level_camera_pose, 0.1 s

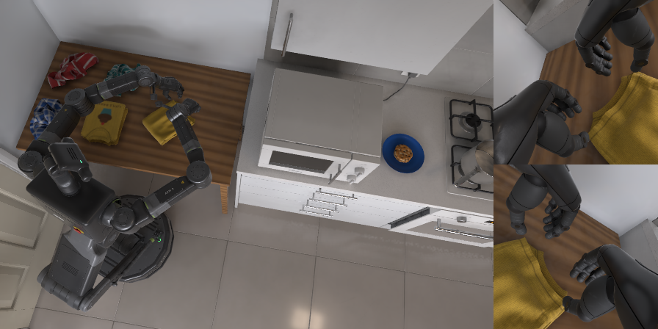R -212 1584 830, -2 100 1, 39 0 92, 32, tips 15 23 124, 21 70 125, 4 70 125, -12 70 121, -28 72 109. L -286 1584 920, 1 100 -2, -96 0 -29, 32, tips 15 -23 124, 21 -70 126, 4 -70 125, -13 -70 122, -28 -72 110. Base. Camera 2441, 5 94 34, 100 -5 0
R447896457498600501539500592032t500500500i500500500m500500500r500500500l500500500 L429896480501600498404500471032t500500500i500500500m500500500r500500500l500500500 B500500500

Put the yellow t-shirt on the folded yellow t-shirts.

R447897457498600501539500592047t500491500i500509500m500509500r500509500l500509500 L429897480500600498404499472047t500509500i500491499m500491500r500491500l500490500
